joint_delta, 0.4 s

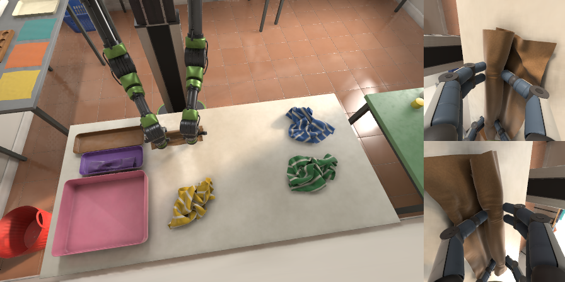R joints -20 23 50 1 -75 -161, 455 -51 28, -67 0 -74, -74 -1 67, 26, tips 0 -21 145, 12 22 147, -12 23 147. L joints -13 19 57 1 -77 -167, 451 109 27, -67 0 -74, 74 0 -67, 25, tips 0 20 144, 12 -22 147, -12 -22 147. Torso joints 765. Base. Camera 1035 165 1057, -44 5 -90, 13 99 -1

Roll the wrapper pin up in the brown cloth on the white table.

R490453568499478511486t500505499i500495499m500495499 L493459559500483507485t500493498i500507498m500508498
